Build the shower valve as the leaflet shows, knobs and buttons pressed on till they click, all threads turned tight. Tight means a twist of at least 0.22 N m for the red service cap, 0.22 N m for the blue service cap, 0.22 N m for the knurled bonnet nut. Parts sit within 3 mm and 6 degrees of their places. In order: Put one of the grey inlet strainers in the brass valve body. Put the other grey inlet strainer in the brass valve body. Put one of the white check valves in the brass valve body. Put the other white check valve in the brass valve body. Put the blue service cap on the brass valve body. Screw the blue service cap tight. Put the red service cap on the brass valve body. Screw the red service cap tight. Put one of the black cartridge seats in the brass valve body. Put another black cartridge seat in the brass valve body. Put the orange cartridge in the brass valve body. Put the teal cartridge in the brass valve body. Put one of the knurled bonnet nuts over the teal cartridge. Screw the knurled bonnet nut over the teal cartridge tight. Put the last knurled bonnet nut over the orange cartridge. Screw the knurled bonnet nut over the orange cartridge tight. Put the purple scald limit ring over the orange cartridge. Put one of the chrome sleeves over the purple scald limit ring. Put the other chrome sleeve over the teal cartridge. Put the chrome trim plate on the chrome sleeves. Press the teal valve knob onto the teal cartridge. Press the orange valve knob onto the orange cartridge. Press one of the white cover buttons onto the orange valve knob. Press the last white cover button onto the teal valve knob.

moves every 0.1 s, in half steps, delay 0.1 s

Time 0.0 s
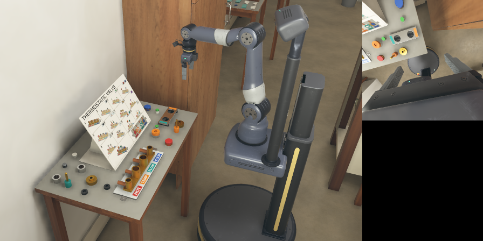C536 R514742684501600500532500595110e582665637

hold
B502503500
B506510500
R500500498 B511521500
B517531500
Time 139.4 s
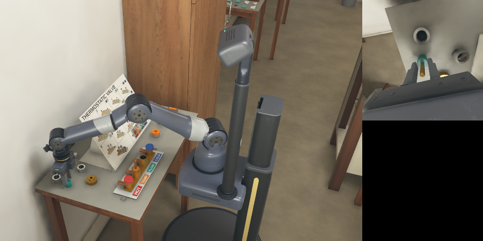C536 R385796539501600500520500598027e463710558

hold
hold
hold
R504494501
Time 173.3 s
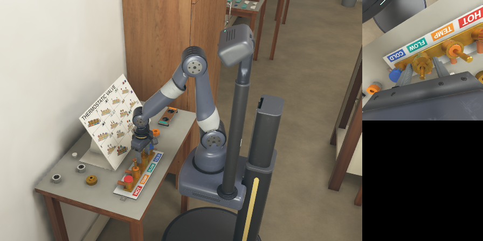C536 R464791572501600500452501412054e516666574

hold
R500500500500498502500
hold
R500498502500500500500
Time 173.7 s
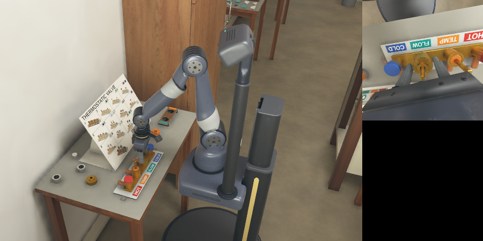C536 R464791572501600500482500402054e517666574

R500498502
hold
R502500500500508500484
R502500500500550500500
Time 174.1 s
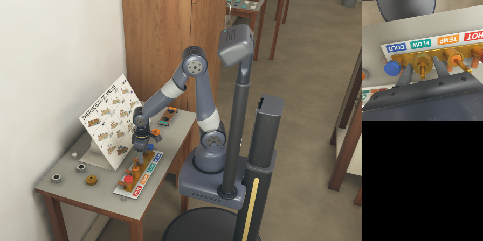C536 R464790572501600500481500402053e517666574

R502500502500594500500
R500500502500616500500
R500500502500620500500
R500500502500618500500
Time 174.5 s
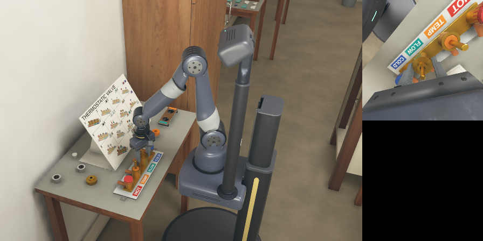C536 R464790572501600500422501437047e517666574

R500500502500616500500
R500500502500618500500
R500500502500622500500
R500500502500620500500
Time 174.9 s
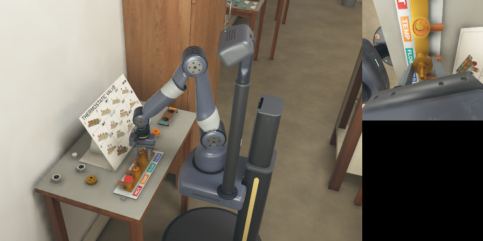C536 R464791572501600500402501522047e517666574

R502500502500618500500
R502500502500620500500
R502500502500620500500
R502500502500620500500
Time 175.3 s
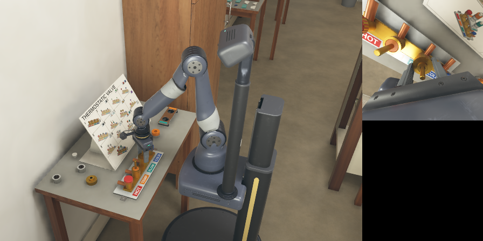C536 R464791572501600500446500584047e517666574

R500500502500616500500
R500500502500618500500
R500500502500620500500
R500500502500618500500
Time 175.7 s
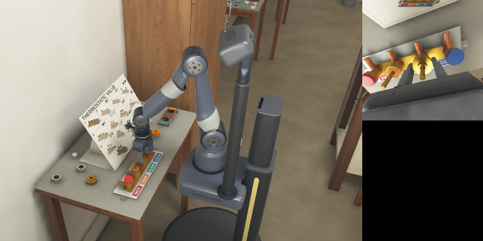C536 R464791572501600500544500590047e516666574

R500500502500616500500
R500500502500620500500
R502500502500620500500
R502500502500618500500
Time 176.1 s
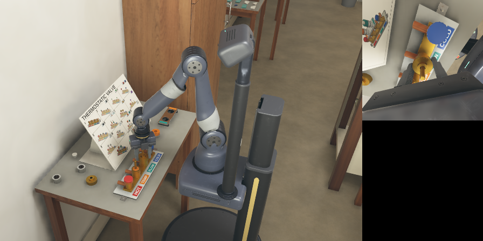C536 R464791572501600500594499533047e516666574

R500500502500620500500
R500500502500620500500
R500500502500618500500
R500500502500616500500
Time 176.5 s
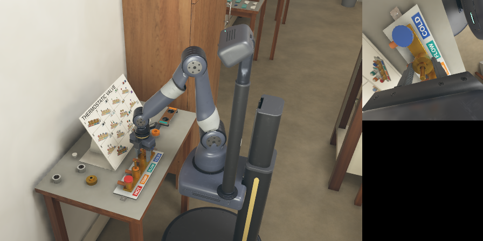C536 R464791572501600500578499438047e516666574

R500500502500610500500
R500500502500568500500
R500500502500526500500
hold
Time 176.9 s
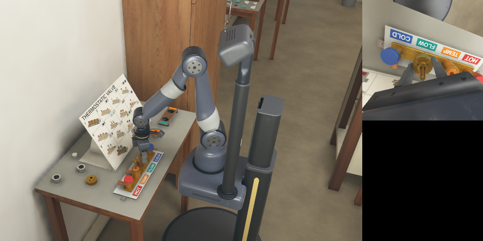C536 R464791572501600500526500403047e516666574

hold
R500500502500448500510
R500500502500398500507
R502500502500382500500
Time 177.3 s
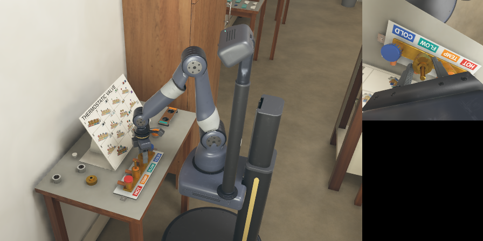C536 R464791572501600500539500408051e516666574

R502498500500384500500
R502498500500382500500
R500500500500382500500
R500500502500380500500
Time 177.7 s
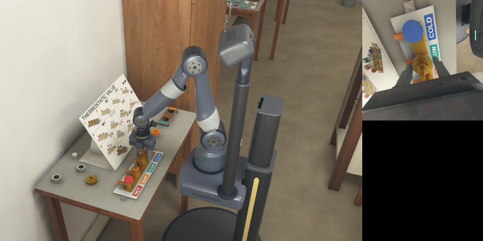C536 R464791572501600500599499483054e516666574

R500500502500380500500
R502498502500382500500
R502498500500382500500
R500500500500380500500
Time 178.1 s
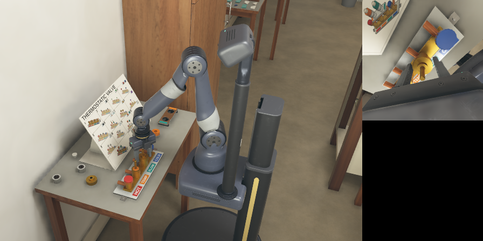C536 R464791572501600500574499567054e516666574

R500500500500382500500
R500500502500380500500
R502500502500384500500
R502500502500384498500
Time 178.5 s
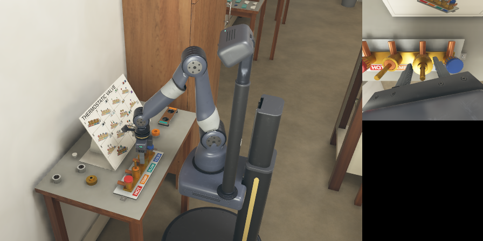C536 R464791572500600500493500600054e516666574

R500498500500384500500
R500498500500380500500
R502500502500382500500
R500500502500382500500
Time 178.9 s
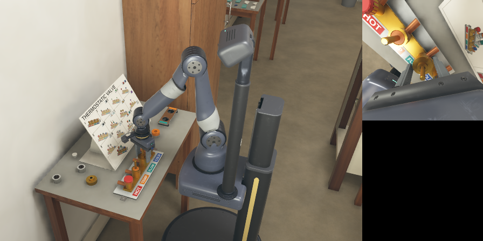C536 R464791572501600500417501556054e516666574

R500500502500384500500
R502498500500382500500
R502498500500388500500
R500500502500432500500
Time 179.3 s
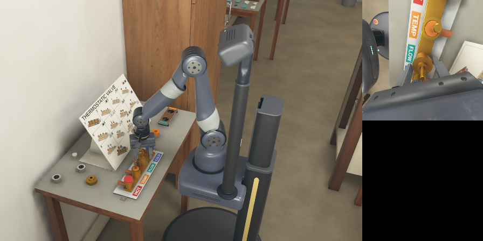C536 R464791572501600500404501472054e516666574

R500500502
hold
hold
R502500500500546500483
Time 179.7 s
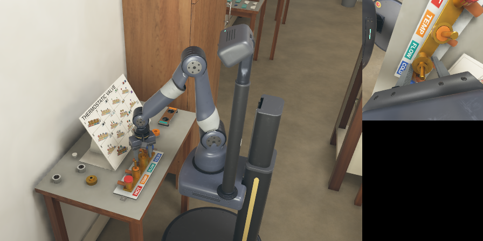C536 R464791572501600500412501453054e516666574

R502500500500592500500
R500500502500606500500
R500500502500608500500
R500500502500610500500
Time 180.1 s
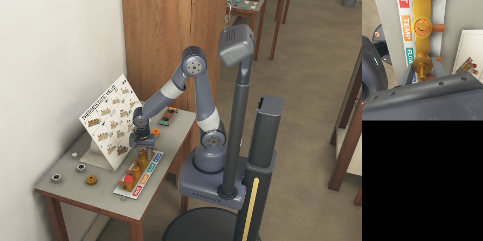C536 R464791572501600500401501516047e516666574

R500500502500608500500
R500500502500608500500
R502500502500608500500
R502500502500610500500
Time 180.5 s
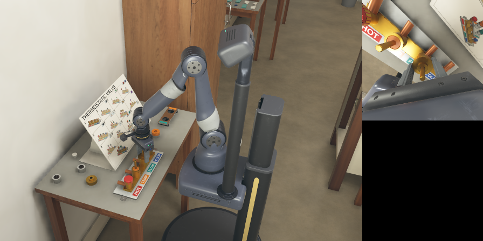C536 R464791572501600500446501584047e516666574

R502500502500608500500
R502500502500608500500
R502500502500610500500
R502500502500608500500
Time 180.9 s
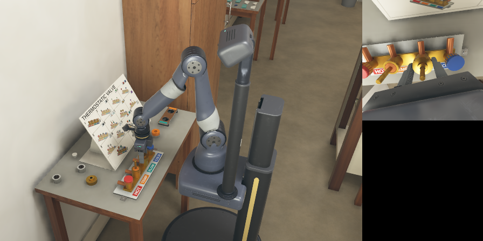C536 R464791572501600500525500597047e516666574

R502500502500608500500
R502500502500610500500
R502500502500610500500
R500500502500616500500
